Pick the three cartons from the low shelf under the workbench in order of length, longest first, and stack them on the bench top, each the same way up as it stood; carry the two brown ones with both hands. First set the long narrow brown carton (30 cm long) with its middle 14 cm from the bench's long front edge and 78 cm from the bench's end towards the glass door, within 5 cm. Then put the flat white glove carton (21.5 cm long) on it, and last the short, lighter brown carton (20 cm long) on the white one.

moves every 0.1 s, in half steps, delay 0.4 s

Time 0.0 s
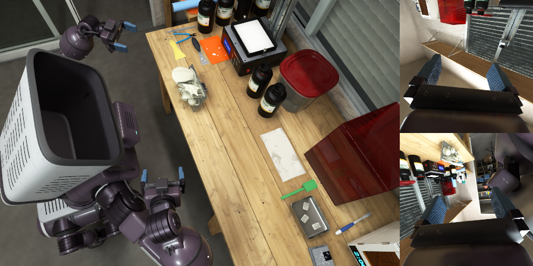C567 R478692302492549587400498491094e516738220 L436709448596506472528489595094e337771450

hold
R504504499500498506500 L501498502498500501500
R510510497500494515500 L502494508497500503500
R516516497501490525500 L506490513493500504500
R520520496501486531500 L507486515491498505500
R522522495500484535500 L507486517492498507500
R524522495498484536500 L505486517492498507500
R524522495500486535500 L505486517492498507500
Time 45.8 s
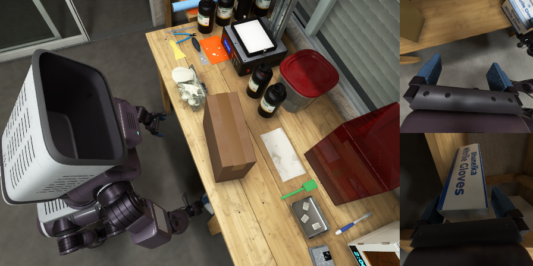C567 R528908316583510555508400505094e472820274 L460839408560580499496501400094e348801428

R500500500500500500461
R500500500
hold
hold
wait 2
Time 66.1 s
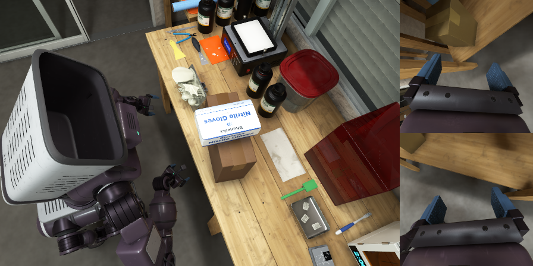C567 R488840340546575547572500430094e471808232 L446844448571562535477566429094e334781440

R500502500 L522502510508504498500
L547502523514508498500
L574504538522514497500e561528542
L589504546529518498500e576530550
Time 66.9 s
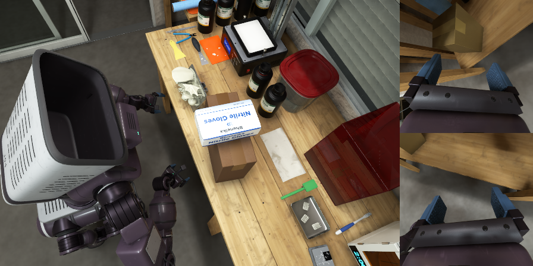C567 R488840340546575547572500430094e470808232 L458844453574556537474575439094e341785443

L596502554529518498500
L590500560527516498500
L572498572518512499500
L560496586512506498500
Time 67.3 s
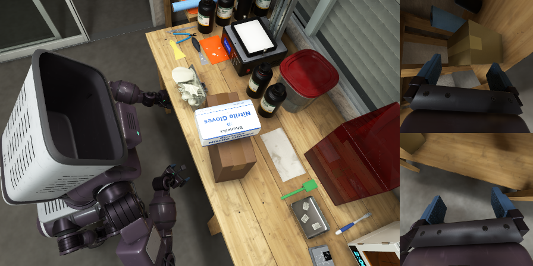C567 R488840340546575547572500430094e470808232 L479844464581545538469587462094e358792451

L551494597508504500500
L546494597506504500500
L538494583504504501500
L529496560504502501500
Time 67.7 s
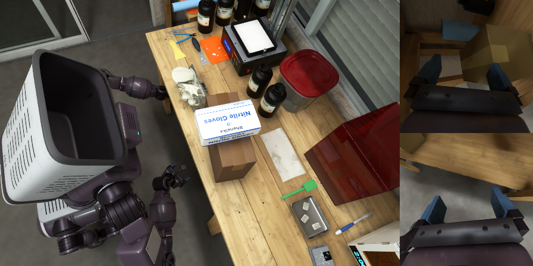C567 R488840340546575547572500430094e470808232 L497844478585538536467592480094e375795457

L516498531
hold
L498500501
hold
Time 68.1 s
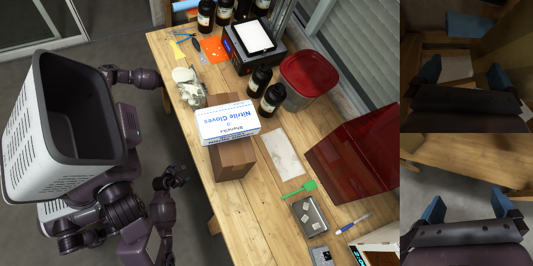C567 R488840340546575547572500430094e470808232 L506842496586536535467593485094e387793462

L497502503
L481504512499502502500
L467510523497504505500
L472522519
L490534507
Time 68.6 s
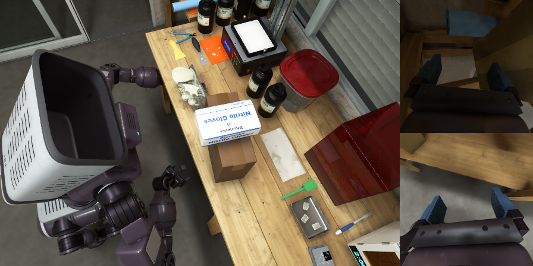C567 R488840340546575547572500430094e470808232 L507842499586536536467593486094e390792463

L498540501
R500500500 L501530502
L496532499
hold
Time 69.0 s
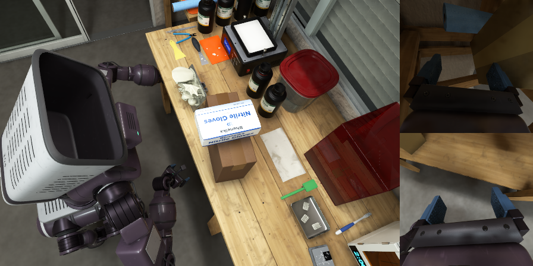C567 R488840340546575547572500430094e470808232 L503844502586538534465593486094e387791464

L498530499
hold
L496530495
L492528473499494502500
